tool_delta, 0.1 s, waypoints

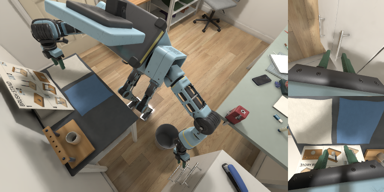R -496 624 560, -8 99 -13, 85 0 -53, 50. L 309 1076 40, 15 78 -60, 52 -58 -63, 36. Base. Camera 1567, 3 87 49, 100 -3 0

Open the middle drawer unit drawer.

R500500500 L507505498493502496500 B500500500
